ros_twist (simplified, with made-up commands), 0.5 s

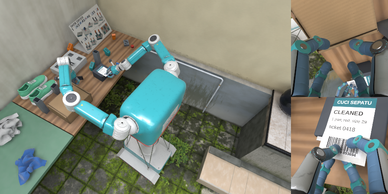R 559 -144 80, 67 36 -65, -31 -67 -68, 4, tips 0 -8 125, 23 0 124, 0 10 125, -20 0 124. L 602 159 227, 3 -1 -100, 90 44 2, 44, tips 0 29 123, 28 0 123, 0 -28 123, -28 0 123. Base. Camera -269 562 1314, 29 -47 -83, -81 -58 5

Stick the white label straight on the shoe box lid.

right_twist: {linear: {x: 0.000, y: 0.000, z: 0.000}, angular: {x: 0.00, y: 0.00, z: 0.00}}
right_gripper: {position: 0.000}
right_thumb: {thumb_x: 0.000, thumb_y: 0.025, thumb_z: -0.011}
right_index: {index_x: -0.030, index_y: 0.000, index_z: -0.012}
right_middle: {middle_x: 0.000, middle_y: -0.020, middle_z: -0.017}
right_ring: {ring_x: 0.033, ring_y: 0.000, ring_z: -0.013}
left_twist: {linear: {x: 0.000, y: 0.000, z: 0.000}, angular: {x: 0.00, y: 0.00, z: 0.00}}
left_gripper: {position: 0.044}
left_thumb: {thumb_x: 0.000, thumb_y: 0.000, thumb_z: 0.000}
left_index: {index_x: 0.000, index_y: 0.000, index_z: 0.000}
left_middle: {middle_x: 0.000, middle_y: 0.000, middle_z: 0.000}
left_ring: {ring_x: 0.000, ring_y: 0.000, ring_z: 0.000}
cmd_vel: {linear: {x: 0.000, y: 0.000}, angular: {z: 0.000}}
